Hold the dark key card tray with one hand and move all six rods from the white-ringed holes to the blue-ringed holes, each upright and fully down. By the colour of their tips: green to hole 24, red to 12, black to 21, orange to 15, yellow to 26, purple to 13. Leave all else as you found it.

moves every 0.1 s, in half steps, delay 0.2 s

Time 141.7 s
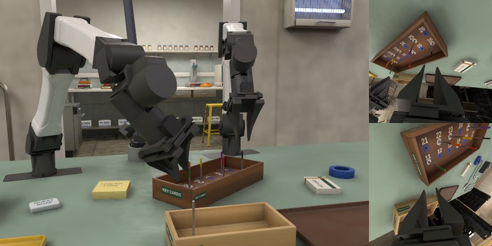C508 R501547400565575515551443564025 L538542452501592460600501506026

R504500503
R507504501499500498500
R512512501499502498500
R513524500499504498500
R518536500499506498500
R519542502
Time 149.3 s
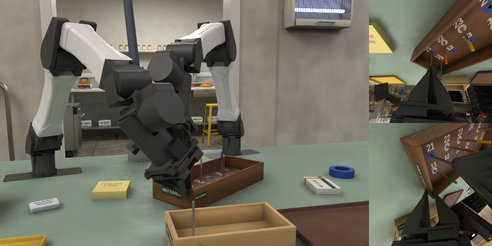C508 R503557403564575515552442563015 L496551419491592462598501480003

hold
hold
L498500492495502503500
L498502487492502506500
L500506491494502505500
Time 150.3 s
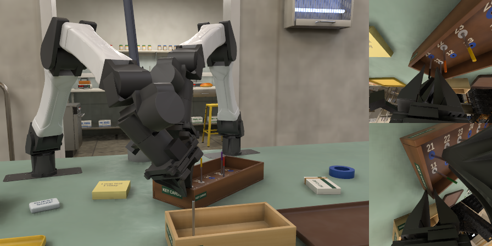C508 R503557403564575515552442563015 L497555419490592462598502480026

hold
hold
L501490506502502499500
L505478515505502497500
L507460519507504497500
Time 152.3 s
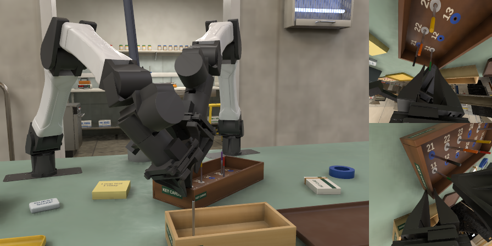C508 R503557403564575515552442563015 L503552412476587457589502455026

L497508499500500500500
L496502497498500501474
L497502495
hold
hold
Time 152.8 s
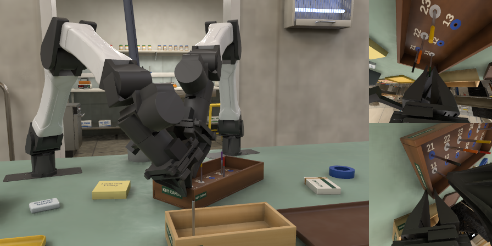C508 R503557403564575515552442563015 L503554413476587458589502454004

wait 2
L502494504503502501500
L505484511504502500500
L506472513
L504464514
L510464513500504500500
L518472516496506502500
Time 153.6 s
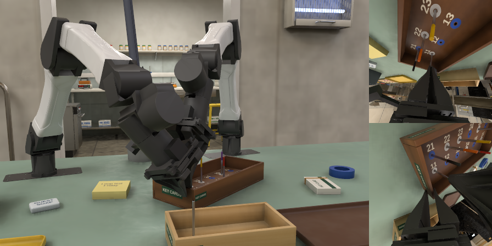C508 R503557403564575515553442563015 L503552413476587458589502455003

L536482534494506501500
L550490554
L556494577495504503500
L554496592495502503500
L543500599496498502500
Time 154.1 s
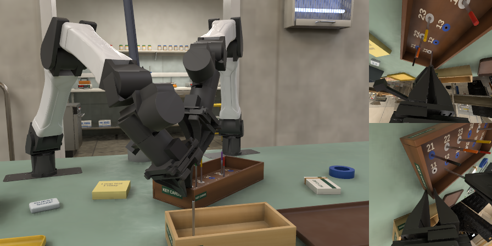C508 R503557403564575515553442563015 L508548418476587457589502454003

L528502597498496501500
L515502579500496500500
L506502555
L502504528498496501500
L499506512496498502500
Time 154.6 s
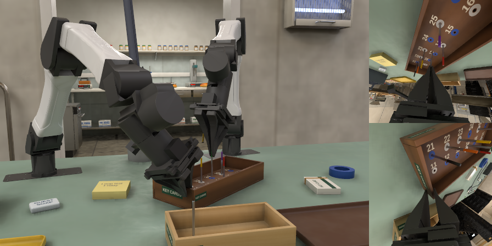C508 R503557403564575515553442563015 L517548437476587457589502455003

L499506503
L497504499496500502500
hold
hold
hold
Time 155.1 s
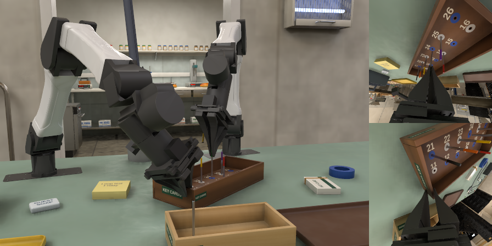C508 R503557403564575515553442563015 L517550442476587458589503455003

L498500496
L500504496
L501506497
L500506496
L498506496
L498506496
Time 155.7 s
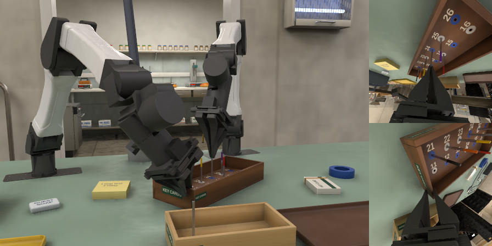C508 R503557403564575515553442563015 L517551442476588458589503455003

L500506500498500501500
L500506500
hold
hold
hold
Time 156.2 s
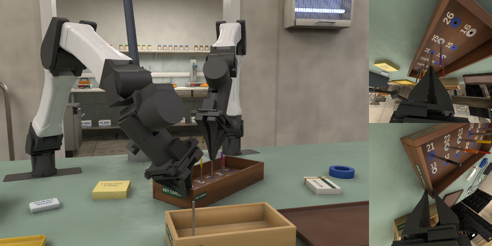C508 R503557403564575515553442563015 L517552442476587458589503455003

hold
L498502496497500499500
L498506492496498500500
L499510494497498499500
L500512496498498501523
L501510497500498500500
hold
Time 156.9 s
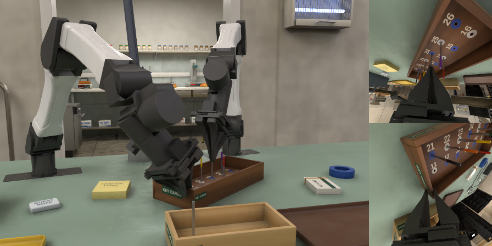C508 R503557403564575515553442563015 L517553442476587457589502455003

hold
hold
hold
L503492505502498499500
L507482514507498497500
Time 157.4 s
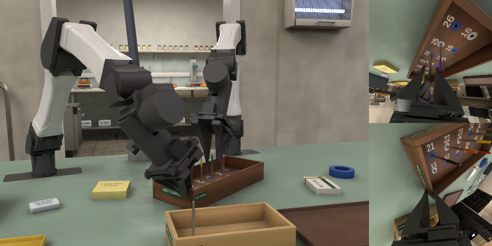C508 R503557403564575515553442563015 L517554443476588458589503455026

L516464524513500494500
L523452531522502490500
L532452529531504485500
L538462524540506481500
L543480511544506477500
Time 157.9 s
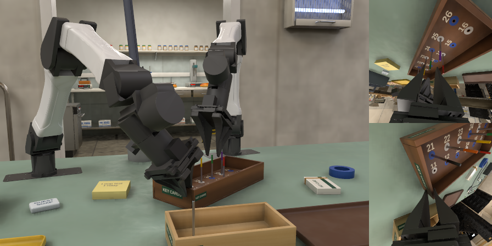C508 R503557403564575515553442563015 L518548442478589460590502456026

L543496497543506478500
L536512483532504483500
L524526471516502488500
L508542465502500495500
L496552464493500499500
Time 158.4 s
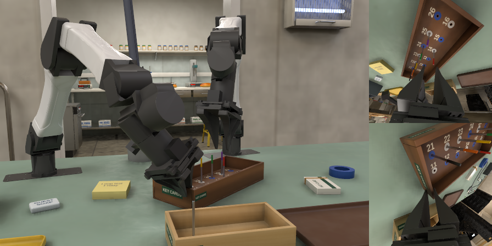C508 R503557403564575515553442563015 L524545438486596477589502455026

L495550476493500499500
L498540490497500499500
L500524496
hold
hold
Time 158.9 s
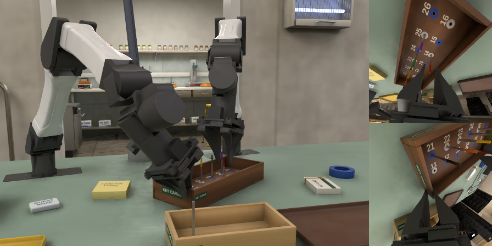C508 R503557403564575515553442563015 L524553436487597479589502455026

L500504496499500498474
hold
hold
hold
hold
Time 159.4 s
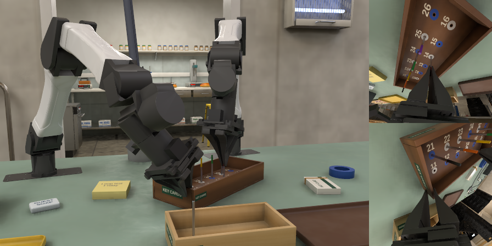C508 R503557403564575515553442563015 L523554436487597479589502455003

hold
L502492504503500501500
L502482510505502502500
L503470512
L501464511
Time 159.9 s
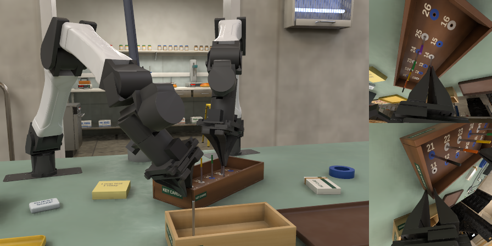C508 R503557403564575515553442563015 L524554436487597480589502455003

L491468500504498500500
L480478485504494498500
L465490468505492497500
L452500454507490497500
L443502445
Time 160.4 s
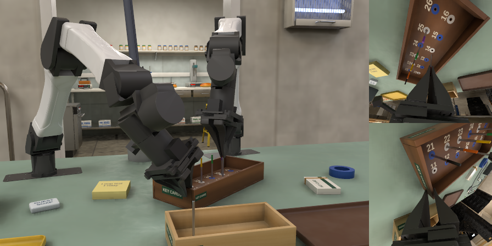C508 R503557403564575515553442563015 L521548433487597480589503455003

L442504443
L453504452504496498500
L466502461501498497500
L481504474497498499500
L491504480494500501500
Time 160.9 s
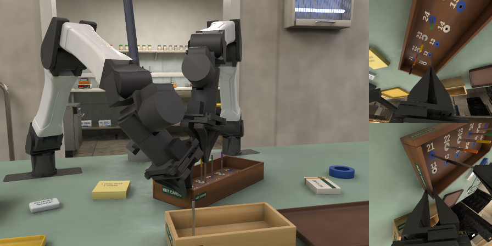C508 R503557403564575515553442563015 L511548422487597479590503456003

L498506490496500500500
L499506494498502501500
hold
hold
L501504497
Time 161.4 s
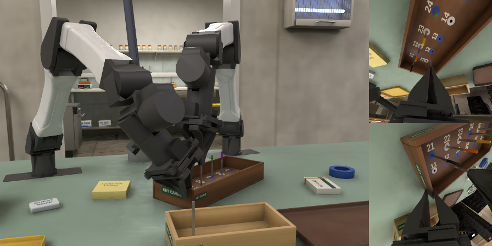C508 R503557403564575515553442563015 L509549420487597478590502456003

L503508496498500501500
L503510496
L505512496
L503510496498500501500
L503510496
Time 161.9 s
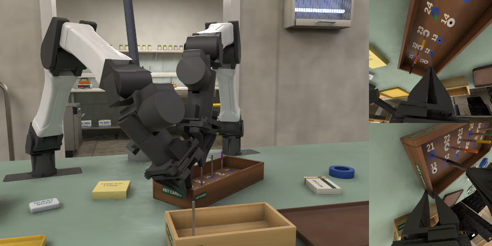C508 R503557403564575515553442563015 L510550420487597479590502456003

L501512497
L499510498500502500500
L499510498
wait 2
L500500500
L498494501
L496490502
L496490500500502500500
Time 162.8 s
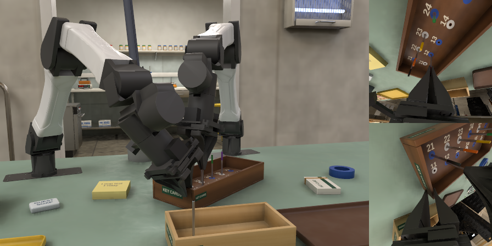C508 R503557403564575515553442563015 L510552420487597479590502456003

L497496499498502501500
L497504499
L499508498
L498508496
L498508496
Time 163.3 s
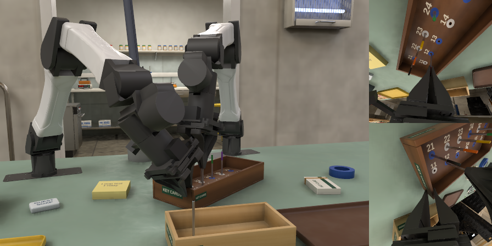C508 R503557403564575515553442563015 L510551420487597479590502456003

L497510499
L497508499500502500500
L497508499
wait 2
L498500501
L499494503
L496492502500502500500
L497492499
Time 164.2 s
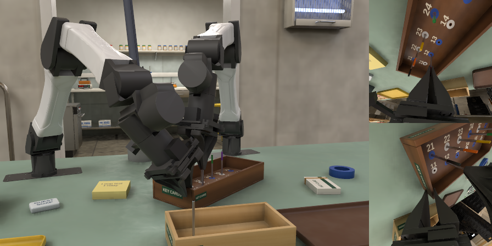C508 R503557403564575515553442563015 L510552420487597479590502456003

L497496499500502500500
L497502499498502501500
L497508499
L497510499
L498510496
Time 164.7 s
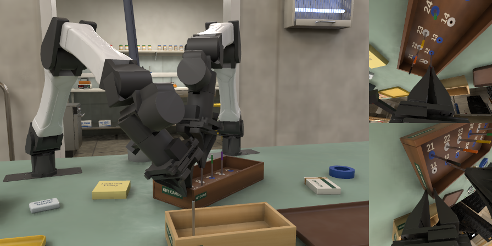C508 R503557403564575515553442563015 L509551420487597478590502456003

L499510498500502500500
hold
hold
L497510495
L498514492
L499516494
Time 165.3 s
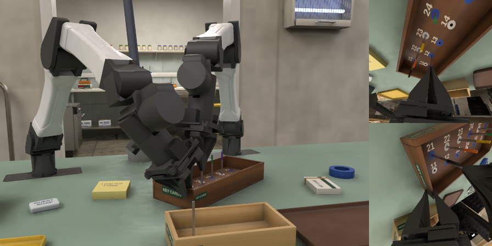C508 R503557403564575515553442563015 L510552421487597479590502456003

L498516496499502498523
hold
hold
hold
hold
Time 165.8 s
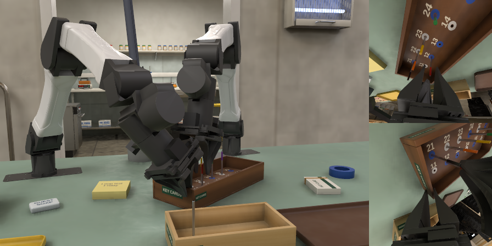C508 R503557403564575515553442563015 L509554421487597479590502455026

hold
L504494505502502499500
L508480512505502497500
L507460519507500497500
L503446525
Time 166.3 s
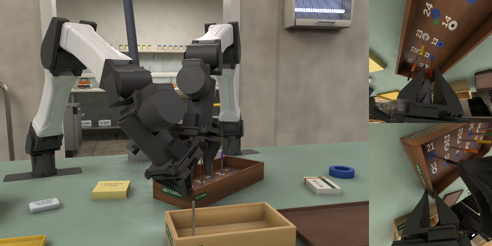C508 R503557403564575515553442563015 L509554420487597479589502455026

L493448528505496497500
L484456527502494499500
L472472524498492501500
L465486519494492501500
L468502511494496501500
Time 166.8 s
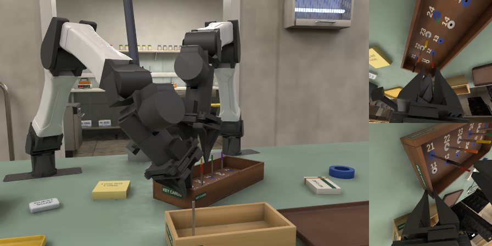C508 R503557403564575515553442563015 L508547422487597480589502455026

L473518499492498502500
L482534486490498502500
L487546482
L494544487494498501500
L499536498499498498500
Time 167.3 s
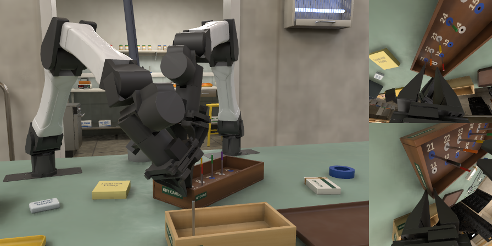C508 R503557403564575515553442563015 L503548426487597479590502456026

hold
L503514501
L502508499500498500500
L501504497500498500474
hold
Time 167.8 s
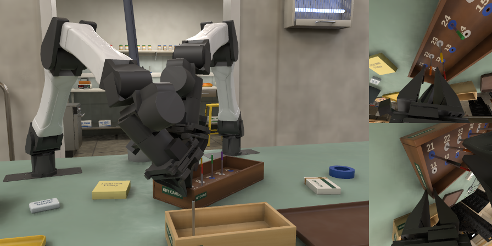C508 R503557403564575515553442563015 L503554426488597479590502456026

hold
hold
hold
hold
L500492504503500501500
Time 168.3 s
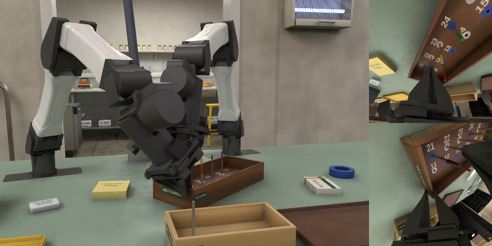C508 R503557403564575515553442563015 L503554427488597479590502456003

L502482510504502500500
L503470512
L506464513504504500500
L514466507501506502500
L527474501496508502500
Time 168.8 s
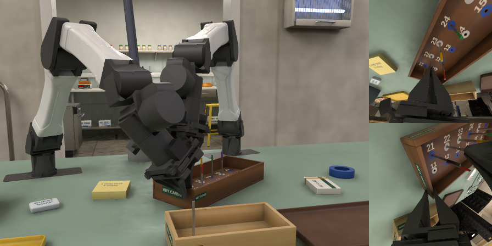C508 R503557403564575515553442563015 L503553426488597480590502456003

L553486504495510503500
L576492511495512503500
L594496526
L598498540
L591498557495508503500
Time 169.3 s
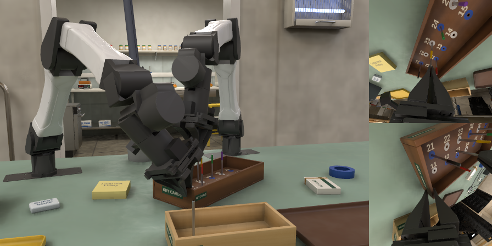C508 R503557403564575515553442563015 L510549428487597479589502455003

L579500564496506502500
L558500557496504502500
L538500542496502502500
L521504521496500502500
L507508506
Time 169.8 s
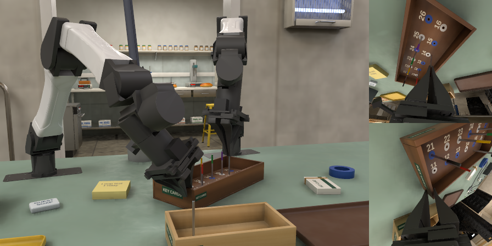C508 R503557403564575515553442563015 L528549439487597479589502454003

L502508499496500502500
L500508500496500502500
hold
L499500498498500501500
hold
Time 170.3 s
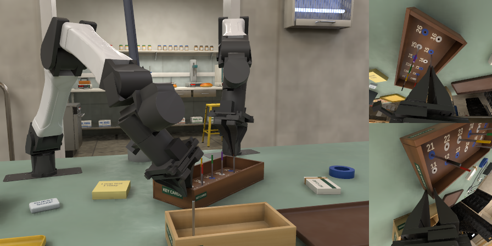C508 R503557403564575515553442563015 L531550443487597479589502455003

hold
L498502496
L496506497
L495508498
L495510498
L496510497
L496510497
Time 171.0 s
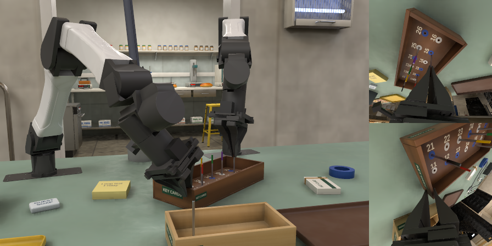C508 R503557403564575515553442563015 L531551443487597479589502455003

L497510499498500501500
L497510499
hold
L499506498500500500500
L499506498
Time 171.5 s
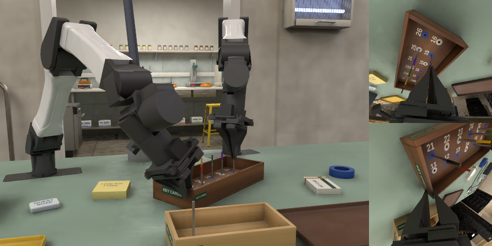C508 R503557403564575515553442563015 L530552444487597479589502455003

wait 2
L498498501
L499492503
L498490501
L498490501
L497496499
L497502499500498500500
L500506500
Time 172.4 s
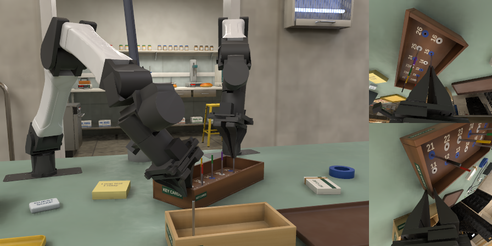C508 R503557403564575515553442563015 L530551443487597479589502454003

L500508500
L501510502
L498512501
hold
hold
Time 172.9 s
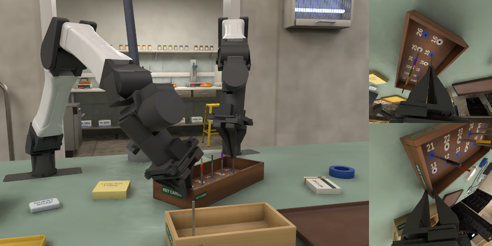C508 R503557403564575515553442563015 L530552444487597479589502454003

L499502498
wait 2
L497504495499502503500
L498510492
L499512494
L498514496499504503523
L498510496
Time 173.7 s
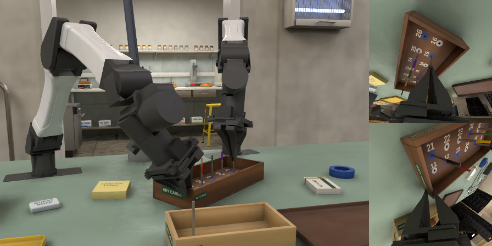C508 R503557403564575515553442563015 L531554444488597480589502455003

hold
hold
hold
hold
L498492505503502501500
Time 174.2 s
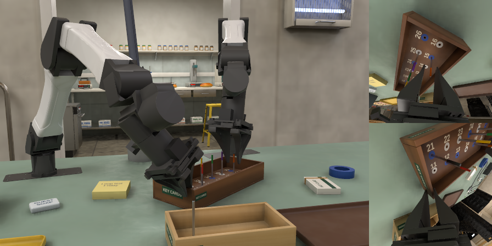C508 R503557403564575515553442563015 L531555444487597480589502454026

L498478514506502499500
L497458521509500500500
L498446528509496500500
L492448530506492499500
L483460530504490498500
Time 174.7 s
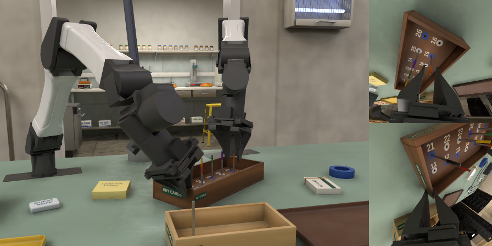C508 R503557403564575515553442563015 L530553444487597480588502453026

L473476526500488500500
L467488520496490500500
L470504512494492501500
L478518501491496500500
L485536487
